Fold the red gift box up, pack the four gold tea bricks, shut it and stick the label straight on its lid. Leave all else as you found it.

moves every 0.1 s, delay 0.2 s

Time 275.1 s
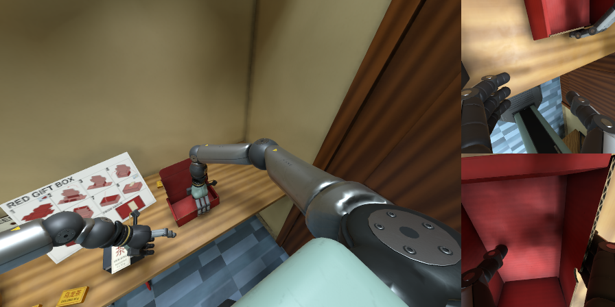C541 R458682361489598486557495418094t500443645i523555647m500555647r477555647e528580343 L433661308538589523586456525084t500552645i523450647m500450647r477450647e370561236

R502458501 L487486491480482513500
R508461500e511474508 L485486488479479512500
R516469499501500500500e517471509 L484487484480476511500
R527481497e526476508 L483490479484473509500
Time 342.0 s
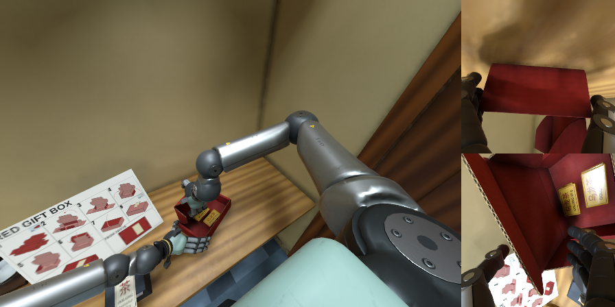C541 R459639340457581539548557434087t500447645i523551647m500552647r477551647e551561349 L457680324537568563413500550126t500585640i523418642m500416641r477417642e379589238

Lt500498501i500502501m500504502r500504502
Lt500492504i500502501m500506503r500504502
Lt500481508i500504502m500510505r500505502
Lt500476509i500511504m500511505r500510504
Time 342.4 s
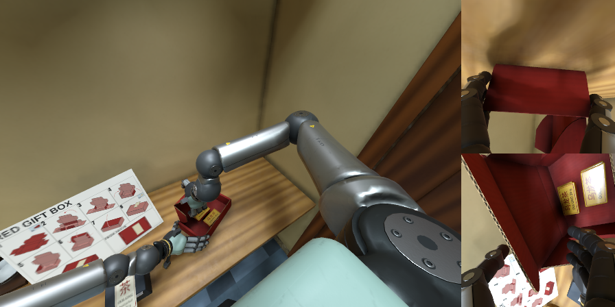C541 R459639340457581539548557434087t500447645i523551647m500552647r477551647e551561349 L457680324537568563413500550126t500584640i523424645m500419642r477422645e378589238

hold
Li500512504m500512504r500511504
Lr500512504
hold
Lm500510504r500511504
L500500500500502500500
R500499500500501500500 L498500500500504500500
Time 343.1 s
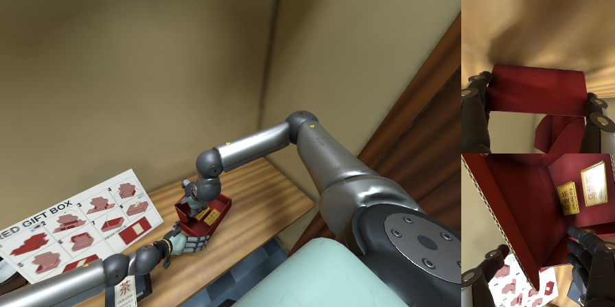C541 R459639340457582539548557434087t500447645i523551647m500552647r477551647e551561349 L457680324537568563413500550126t500579643i523425646m500422644r477423645e379589238

R500499501 L495500500500506500500
R500499502500501500500 L492500500500508500500
R500499502500501500500 L490500501500510500500
R500499502500501500500 L490500502500512500500
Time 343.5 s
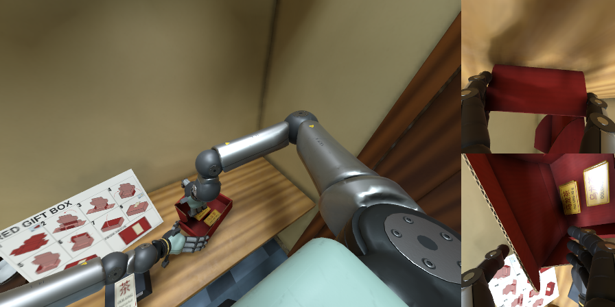C541 R458639340457582539548557433087t500447645i523551647m500552647r477551647e551561349 L456680324540569561416500554126t500579643i523425646m500421644r477423645e378588239

R501498502500502500500 L490499503501513500500
R502498503 L491499503501513500500
R502499503500501500500 L491499503500512500500t500482506m500511504
R503499503500502500500 L492499504500512500500
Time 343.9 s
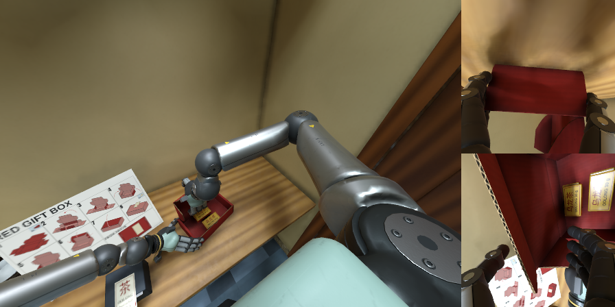C541 R459638342458582540546557432087t500447645i523551647m500552647r477551647e551561349 L452680325550568553428500569126t500578643i523425646m500421644r477423644e377583240

R503499502 L493499504500512500500
R503498502501501500500 L494499503500511500500
R503498501 L496499503500508499500
R503499500500501500500 L497499502501506499500
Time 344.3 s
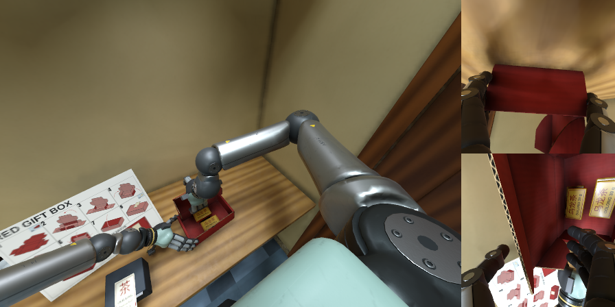C541 R460638343459582541545557431087t500447645i523551647m500552647r477551647e552561349 L448680327559569542441500581126t500579643i523426646m500422644r477423645e378580244

L499499501501504500500
L500499500500502500500
R500499499
hold
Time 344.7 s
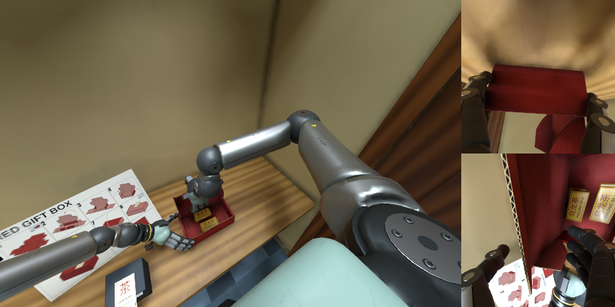C541 R460638344460582541544557431087t500447645i523551647m500552647r477551647e552561349 L447680328562568538448500585126t500579643i523426646m500422644r477423645e379580246

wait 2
L501499499
R501498499 Li500512504
hold
L501500499
hold
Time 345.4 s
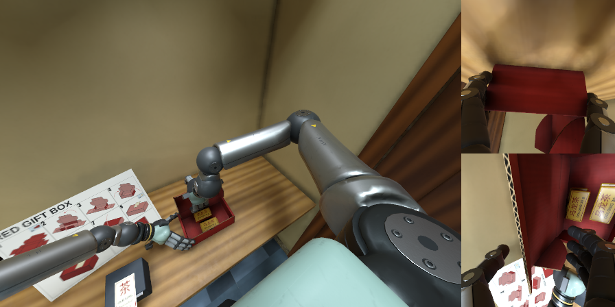C541 R461638344460582541544557431087t500447645i523551647m500552647r477551647e553561349 L447680328562569538448500585126t500579643i523426646m500422644r477423645e379579246

hold
R499500498502497505500
R498501498503494509500
R499501498504492512500
R498500499505491515500
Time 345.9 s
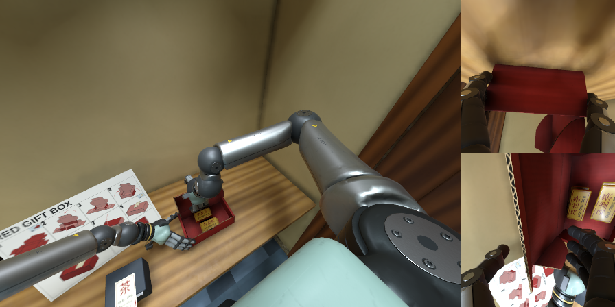C541 R460638344455579541543560433087t500447645i523551647m500552647r477551647e559563349 L448680328562568538448500586126t500579643i523426646m500422644r477423645e379580246

R497500500505491516500
R496500501506491516500
R495499500506490517500
R495499501506490517500
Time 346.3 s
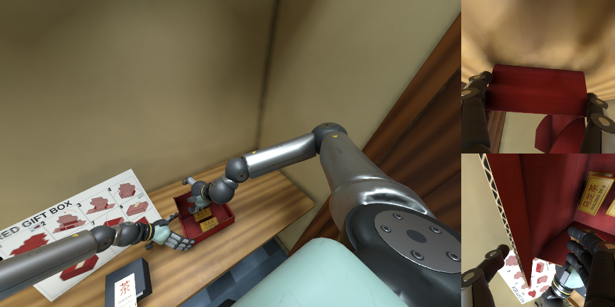C541 R457638344435565539537572442087t500447645i523551647m500552647r477551647e578571343 L447680328562569538448500585126t500579643i523426646m500422644r477423645e379580246

R496499501506492515500
R499501502510491508500
R505503504522486497500
R510504506531483490500
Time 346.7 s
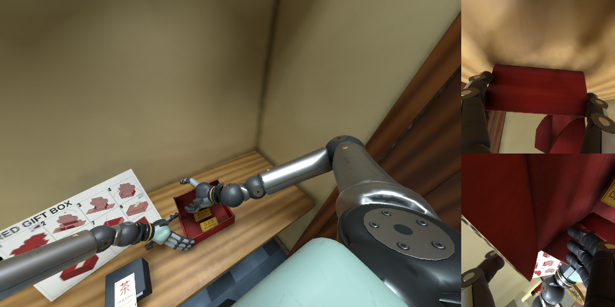C541 R455638344418546534528584453087t500447645i523551647m500552647r477551647e585577338 L447680328562569538448500585126t500579643i523426646m500422644r477423645e379580246

R512502506531484488500
R510500505527486489500
R506501506524487490500 Lt500483506i500513504r500510503
R503503508521489491500
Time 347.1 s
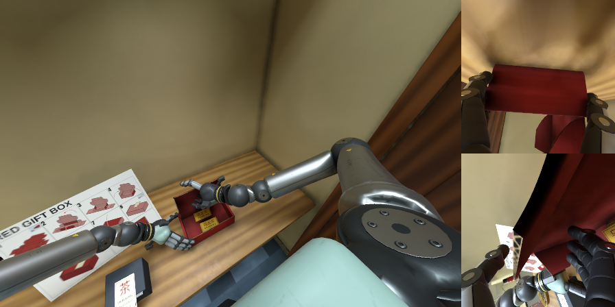C541 R459639347416543534545589498087t500447645i523552647m500552647r477551647e589575337 L447680328562569538448500585126t500579643i523426646m500422644r477423645e379580246

R501505506515492494500i500500499
R501508505509496496500
R500511503503499499500 Lr500507503
R499513500499501501500 L500499498
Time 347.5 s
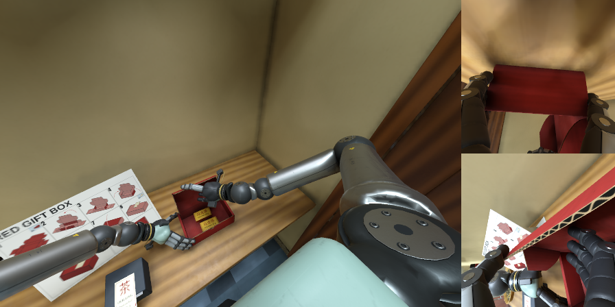C541 R460641350416543533552581527087t500446645i523551647m500552647r477551647e589574337 L447680328562569538448500585126t500580642i523427647m500423644r477424645e379580246

R500516497498501501500i500504500
R501516497498501500500t500503500
R501516496i500504501
R501515496t500506501
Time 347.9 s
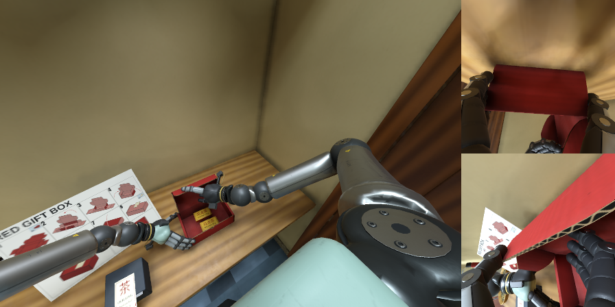C541 R460645351416542534552581528090t500443645i523549646m500552647r477551647e587577337 L447680328562569538447500585126t500580642i523427647m500423644r477424645e379580246

R501516496497501499500t500508501i500502500
R500516497494503499500t500509501i500502500
R498515498490505498500t500509501i500500499
R498514498487506497500t500510501i500499500e489498506
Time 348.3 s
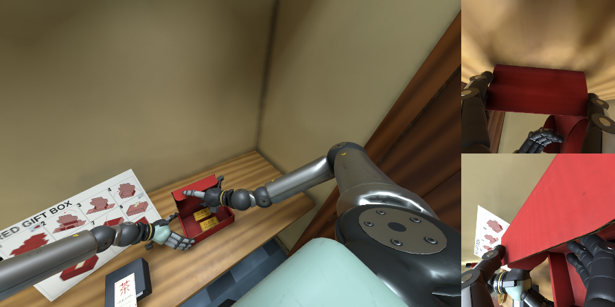C541 R461652350416543533552582525092t500442644i523553647m500552647r477551647e586581337 L447680328562569538448500585126t500580642i523427647m500423644r477424645e379580246

R498510498486507496500t500510501i500498500e490494507
R498507497485508495500t500510501e492494506
R498506496484509496500t500510501
R498506497484510496500t500510501
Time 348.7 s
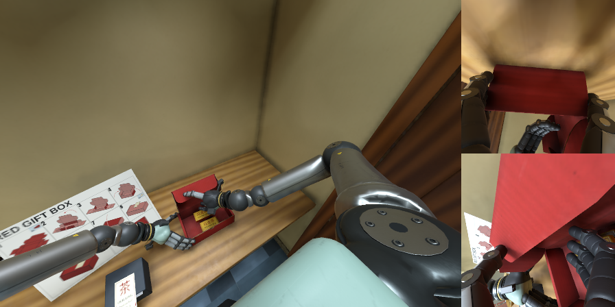C541 R460656349420552531556583505090t500444645i523552646m500552647r477551647e583579339 L447680328562569538448500585126t500580642i523427647m500423644r477424645e379580246

R496507499484510495500t500510501
R498503498487509495500
R505489492492508495500
R511475486496507493500 Lt500481507r500507503
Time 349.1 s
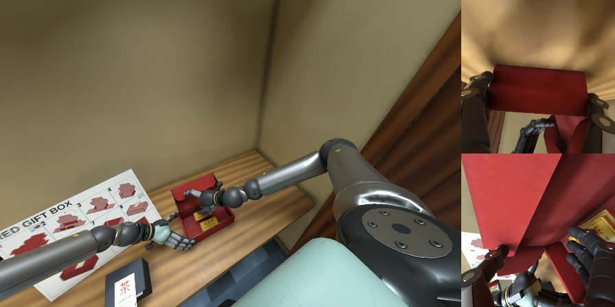C541 R459658348427562529559578480086t500448645i523552647m500552647r477551647e580578340 L447680328562569538448500585126t500580642i523427647m500423644r477424645e379580246

R512465486498509489500t500504500
R508464491497514489500t500501500
R499473498493520493500t500499500
R491481501489525497500t500496500e447485517
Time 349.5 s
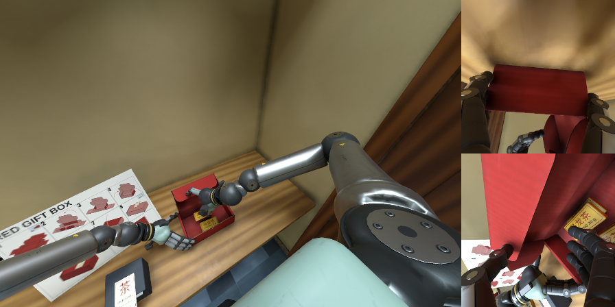C541 R463647344439572533564570468080t500454646i523552647m500552647r477551647e577570343 L447680328562569538448500585126t500580642i523427647m500423644r477424645e378580246

R489484502488528499500t500494500e441485515
R490485501489527500500t500494499
R494490500494517500500
hold
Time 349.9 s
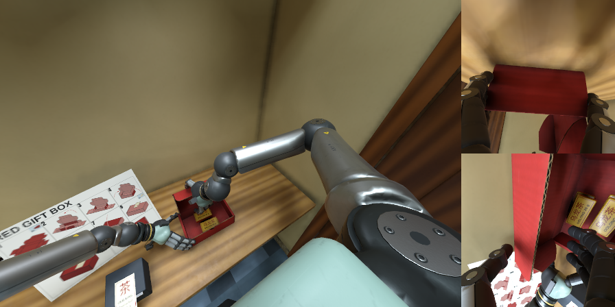C541 R461640344455580540550560438084t500450646i523552647m500552647r477551647e556565349 L448680328562568538448500585126t500580642i523427647m500423644r477423645e379580246

hold
Rt500499500
hold
R499500502499502498500
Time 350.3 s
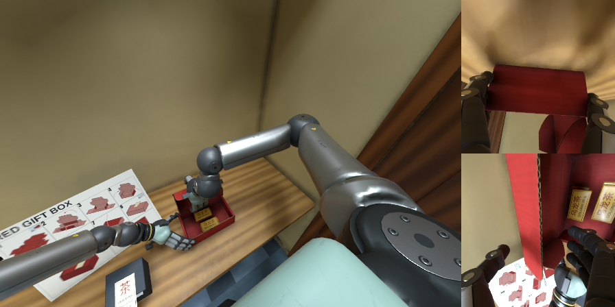C541 R460639345459581542544558431087t500447645i523552647m500552647r477551647e553564349 L447680328562569538448500585126t500580642i523427647m500423644r477423645e379580246

R493504516496506490500e470489502
R489508525493509484500e452477501
R492514518491507486500e462480499 Le502499504
R501518503490503491500e482488499
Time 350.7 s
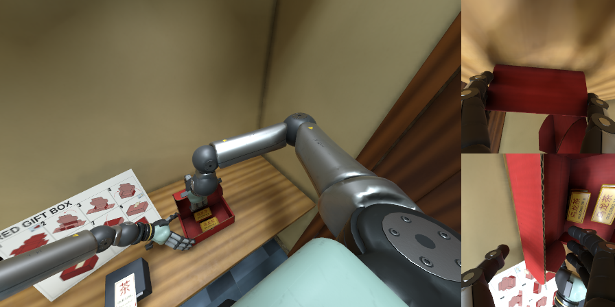C541 R458640348466585541545553428087t500447645i523552647m500552647r477551647e547562349 L447680328562569538448500585126t500580642i523427647m500423644r477423645e378580246

R510515487491500494500e491488500
R516507476493500496500e496488500 Le502501502
R516500471492500496500e497484499
R515497471490500495500e497484499
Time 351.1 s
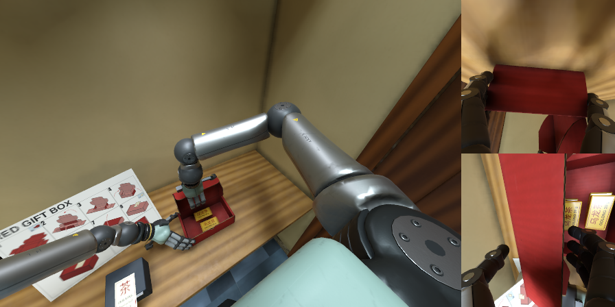C541 R460647349484594529548534419087t500447645i523552647m500552647r477551647e537553348 L448680327562569538448500586126t500580642i523427647m500423644r477423645e379579247

R514496473489500494500e495481498 Lt500481507m500509504r500506503
R515498473488500493500e497488499
R515500474489500494500t500501500e500496500
R514504476491500495500
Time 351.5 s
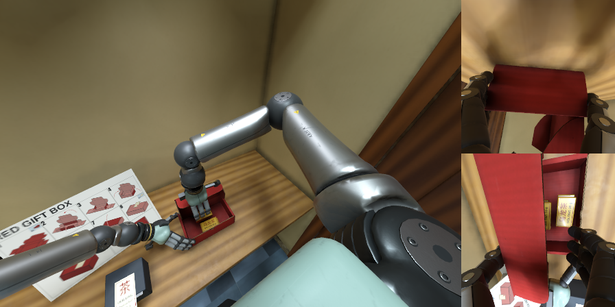C541 R467646337491598516549518415089t500445645i523552647m500552647r477551647e536545348 L448680327562569538448500586126t500579642i523427647m500422644r477423645e379578247

R512507480494500496500t500503501
R509507485496500497500t500504501
R505504491t500505501
Rt500506500
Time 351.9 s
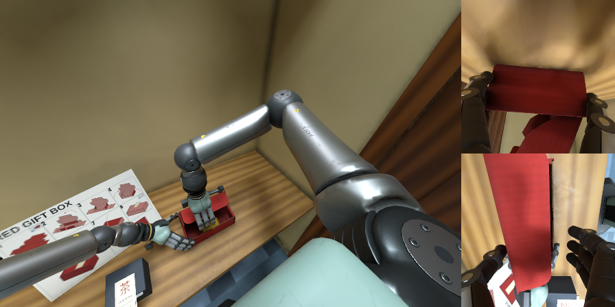C541 R472649327498600504550504413091t500443645i523552647m500552647r477551647e536548348 L448680327562569538449500586126t500579643i523427647m500421644r477422645e379579247

Rt500506500 Li500514504m500511504r500509503
Rt500506500
Rt500506500
R501500499499500500500t500503500i500498500m500498500r500498500
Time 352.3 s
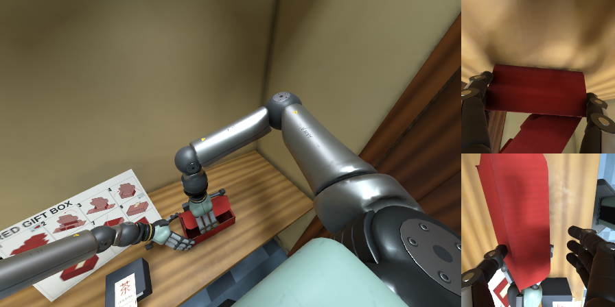C541 R473650326499600503550503413089t500445645i523552647m500552647r477551647e535548348 L448680327562569538449500586126t500579643i523427647m500422644r477422645e379579247

R504503495499499500500t500501500i500494500m500495500r500495500
R506506492498499499500i500491500m500491500r500491500
R505507493t500501500i500489500m500489500r500489500
R503507497498500499500i500489500m500488500r500489500
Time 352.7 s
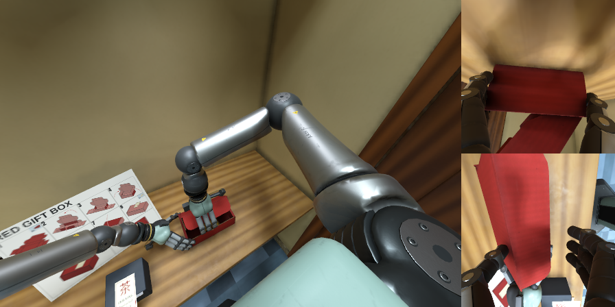C541 R474651325499600502551502414086t500445645i523549647m500549647r477549647e536549349 L448680327562569537449500586126t500579643i523427647m500422644r477423645e379579247

R501508500500500500500i500488500m500488500r500489500
R499508502t500506501i500501500m500501500r500501500
R498508503503500501500t500508501i500502500m500503500r500502500
R498508504504500502500t500510501i500499500m500499500r500499500
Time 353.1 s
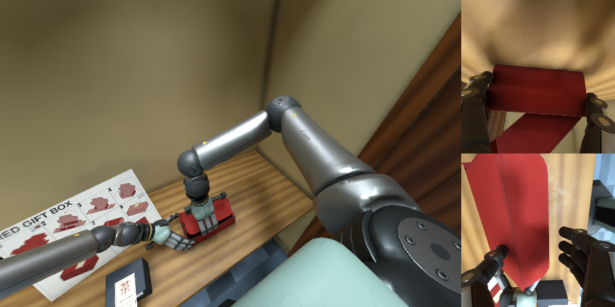C541 R474654324500600501551501414073t500445644i523536647m500535647r477536647e536551349 L448680328562569537448500586126t500579643i523427647m500422644r477423645e379579247

R497510506507500504500t500510500
R496512507509500506500t500508500
R496512506510500506500t500506500i500497500m500497500r500497500
R496512506510500506500t500505500i500496500m500496500r500496500
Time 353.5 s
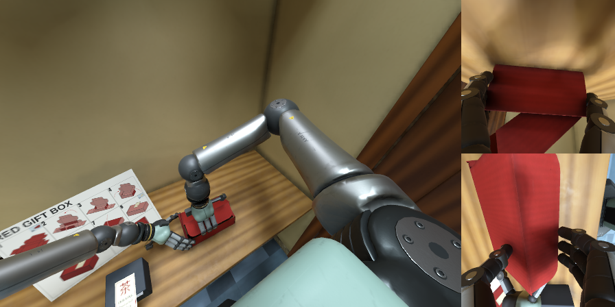C541 R473657327497600507551508414066t500453645i523536647m500536647r477537647e535553349 L448680328562569537448500586126t500579643i523427647m500422644r477423645e379579247

R497511506509500505500i500495499m500495499r500496499
R498510504508500505500t500505499i500494499m500495499r500496499
R499509502507500504500m500495499r500496499
R500508499507500504500t500505500i500496500m500496500r500496500
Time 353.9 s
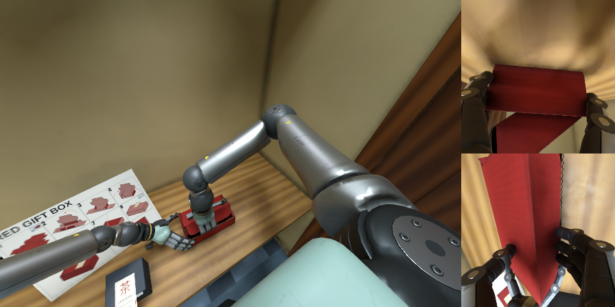C541 R471662330488597521549524416058t500458645i523534647m500534647r477534647e534556349 L447680328562569537448500586126t500579643i523427647m500422644r477423645e379579247

R501507498506500503500i500496500
R502507497504500503500t500504500i500496500m500496500r500497500e496504498
R502506497e498502499
R501505498e499503499 Lt500483506i500514504r500507502
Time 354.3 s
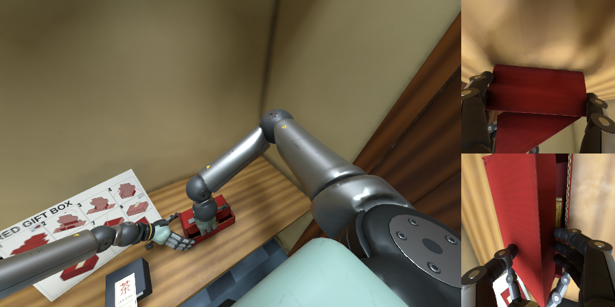C541 R471665330483594530548535419052t500461644i523531646m500530646r477530646e533560348 L447680328562569537448500586126t500579643i523427647m500422644r477423645e379579247

R501504498m500498500e500503500
Re500503499
hold
hold
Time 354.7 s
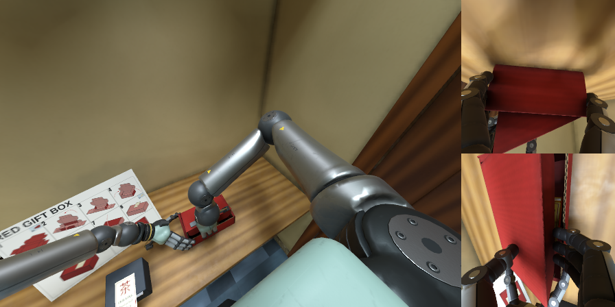C541 R471668329481593532547537420050t500462644i523529646m500529646r477529646e532561348 L448680328562569537448500586126t500579643i523427647m500422644r477423644e379579247

R501500497499500499500t500502500i500499500m500499500 Lt500488505i500510503m500507503r500504502
R503500495498500498500t500501500r500499500 Lt500497502i500503501m500502501r500501501
R505501492497500498500t500500499i500501500m500501500r500501500 Lt500501500i500499500m500499500r500499500
R506501490496500498500t500501500
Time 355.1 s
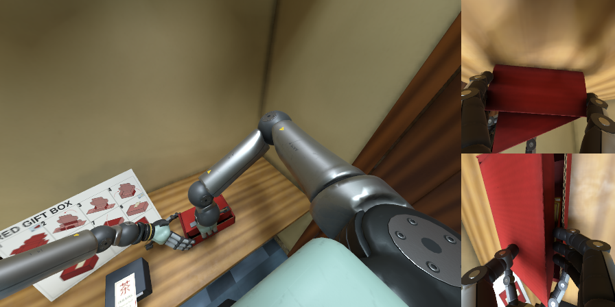C541 R472667329482593532547536420051t500461644i523529646m500529647r477529646e532561348 L448680328562569537448500586126t500579643i523427646m500422644r477423644e379579247

R507502487494500497500t500502500i500501500m500502500r500502500 Lt500500499i500499500m500500499r500500499
R508503485493500496500t500502500i500502500r500502500 Lt500500499m500500499r500500499
R508503486493500496500t500499500i500504500m500504500r500504500 Lt500503497i500497498m500497497r500497497
R508503486493500496500t500496500i500510500m500509500r500510500 Lt500508495i500491494m500492494r500491494
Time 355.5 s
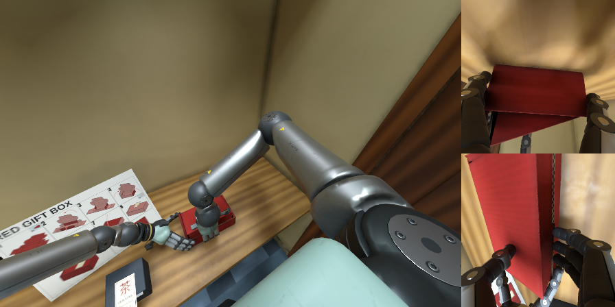C541 R474668325485595526548530418055t500457644i523530646m500530647r477530646e533561348 L448680327562568538448500586126t500581642i523425646m500420643r477421644e379579247

R508503487493500496500t500491500i500514500m500514500r500514500 Lt500510494i500485490m500488492r500487491
R508504487493500496500t500492500 L500498498t500508495i500488492r500489493
R506505489495500497500t500494501 L495491495m500495497r500494496
R505506491497500498500 L489484492500501500500m500499500r500499499
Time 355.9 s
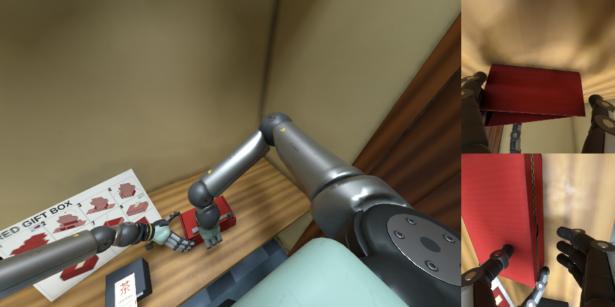C541 R478670319491598515550518415073t500450644i523541647m500541647r477541646e534562348 L448680328562568538448500585126t500588637i523414639m500412637r477412637e379579247

R503506494 L486480490m500501501r500501501
R502506497t500503501 L488482489r500502502
R501505499t500505500 L493488493
R501504499t500506500 Lm500501501
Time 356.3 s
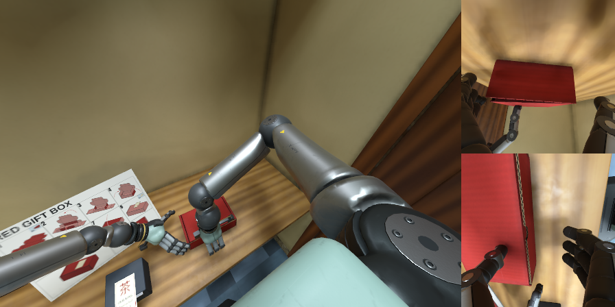C541 R479672316494599512550513415084t500443645i523545646m500545647r477545646e533564348 L443675325563568537449500586126t500591635i523410636m500409635r477409635e375575243

R501503500t500507500
Rt500507500
Rt500507501
hold
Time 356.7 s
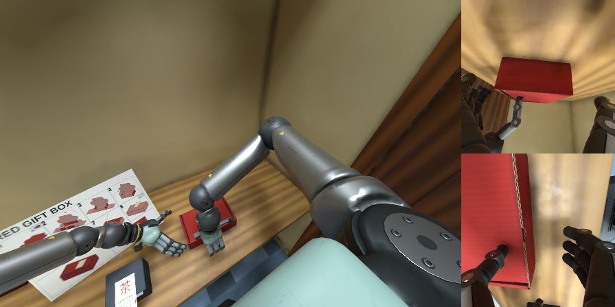C541 R479674316493599512550514415081t500446644i523545646m500545647r477545646e533565348 L441672323563568537449500586126t500591635i523410636m500410636r477410636e374572241

R501500499t500504501i500503500m500503500r500503500 L500498499t500498502i500502502m500503502r500502502
R501494499t500500501i500507500m500507500r500507500 L499488498t500495504i500506504m500506504r500506504
R500487500t500494500i500510500m500510500r500510500 L497476495t500492506i500509506m500509506r500509506
R498480503t500488500i500511500m500511500r500511500 L495467491499497498500t500489507i500511507m500511507r500511507
R499477506i500508500m500508500r500508500 L491466488498493494500t500488507i500512507m500512507r500512507
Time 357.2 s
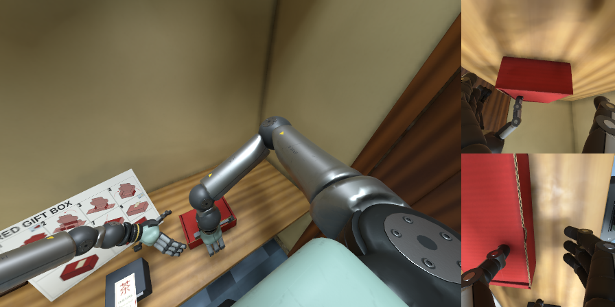C541 R480672316494599512550513415084t500448645i523549647m500549647r477549646e534563348 L441669323563568537449500586126t500589637i523413639m500414639r477413639e372569239

R501481514t500494500i500505500r500505500e511483504 L488478485496487490500t500487505i500512505m500512505r500512505
R505487524t500499500e517485503 L487493484495482486500t500488503i500512503m500512503r500512503
R511487536 L488502482494479483500i500510501m500510501r500511501e492517463
R516484546501501501500t500501500 L489503482494477482500t500497500i500510500m500510500r500510500e494516461
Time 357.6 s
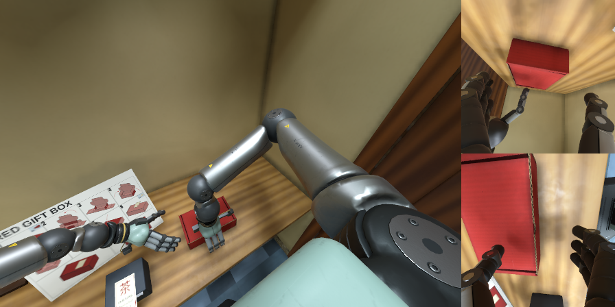C541 R479664321494599512550513415103t500438645i523558647m500558647r477558646e538557349 L437658318564563544437510577126t500575644i523427646m500427646r477427646e366568225

R519482549 L492502482494477483500i500510500m500510500r500510500
R520483547 L496503482493477483500t500497500i500510500m500511500r500510500
R519483547501500500500 L498502483494477482500t500493500i500511500m500511500r500511500
R518483548 L500501484494477482500t500490500i500511500m500511500r500511500
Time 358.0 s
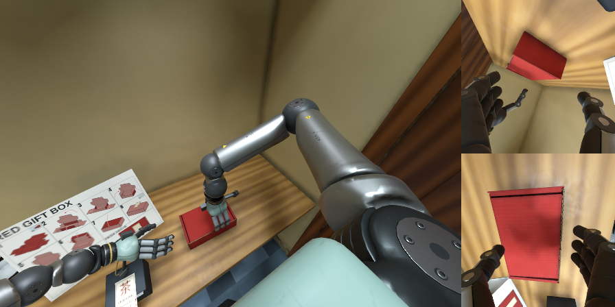C541 R486658340493599512550514414102t500439645i523559647m500558647r477559647e555551350 L432659311561552560421535550112t500571645i523440647m500440647r477441647e365575208

R518483547501501501500 L502500485494477483500t500489500i500510500m500509500r500509500
R518483545 L503499486494477483500t500489500i500504500m500504500r500504500
R515486537 L505497487494477483500t500489500i500504500m500503500r500503500
R510490525501500500500 L506496488494478483500t500489500i500502500e504510488
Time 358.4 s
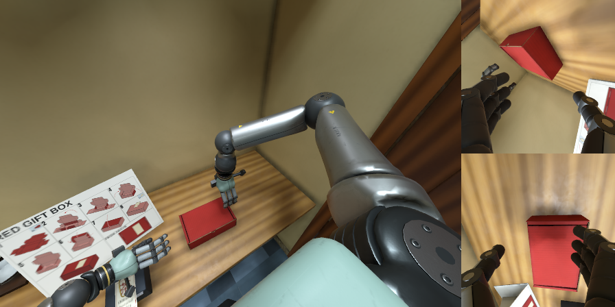C541 R493651361492599513549515414102t500439645i523559647m500558647r477559647e566547348 L432659304550543575422560517090t500560645i523452647m500453647r477452647e366581196

R505494513 L507495489494478483500t500498500i500502500
L507494491494477483500t500488500i500508500m500508500r500509500
L507493493494477483500t500499500i500501500m500501500r500501500
L508492493494477483500t500496500i500499500
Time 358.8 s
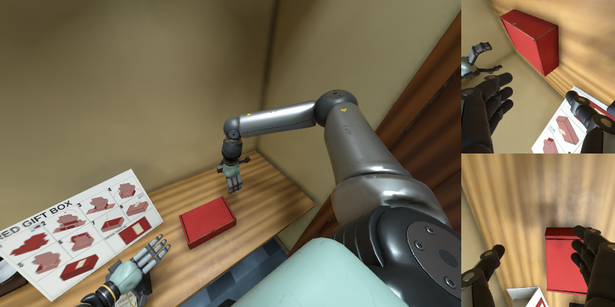C541 R496647371492599514549516414102t500439645i523559647m500558647r477559647e568546347 L433658300535540585437577490079t500551645i523454647m500454647r477454647e367584192

L508492494494477483500
L507493495494477483500
L507493496494477482500
L506492498494477483500e514526512
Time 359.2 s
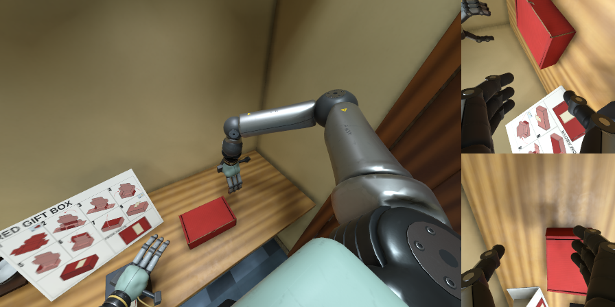C541 R496647371492599514549516414102t500439645i523559647m500558647r477559647e568546347 L436655297512543590471588462074t500548645i523455647m500456647r477456647e372594191

L506491499494477484500e517529516
L506490499495478484500e521531516
L505492499496482487500
L504493500497487491500
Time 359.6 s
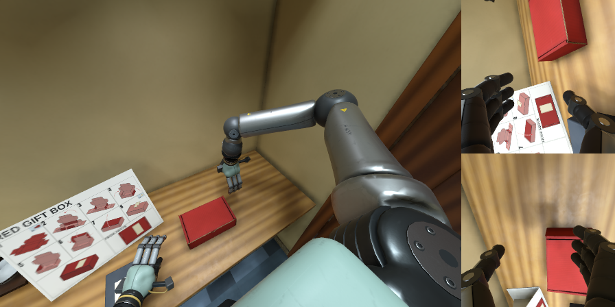C541 R496647371492599514549516414102t500439645i523559647m500558647r477559647e568546347 L438651296494550586510586451074t500547645i523455647m500456647r477455647e379606196

L502496500498494496500
L501498499499498499500
hold
hold
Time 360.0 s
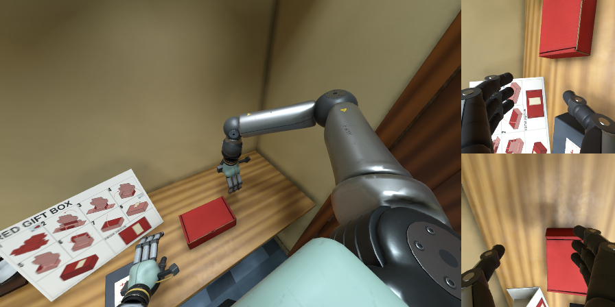C541 R496647371492599514549516414102t500439645i523559647m500558647r477559647e568546347 L439650296487555582528582450074t500547645i523455647m500455647r477455647e384612198

Lm500499500r500499500
Lt500504501i500491500m500495501r500491500
Lt500513502i500475499m500486502r500477499
Lt500522501i500459493m500477501r500454489
Lt500525499i500458487m500476499r500457487
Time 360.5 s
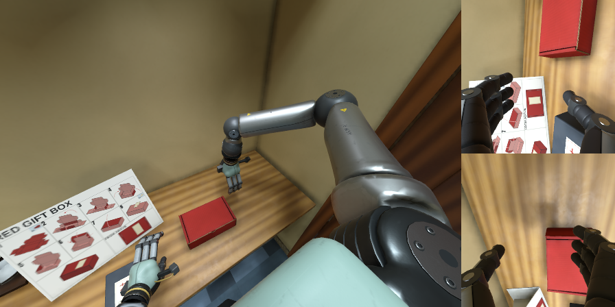C541 R496647371492599514549516414102t500439645i523559647m500558647r477559647e568546347 L439650296487555582528582450079t500549646i523451647m500453648r477451647e384613199

Lr500467485
Li500485491r500484489
Li500490493m500498499r500492493
Lt500501499i500492494r500497497
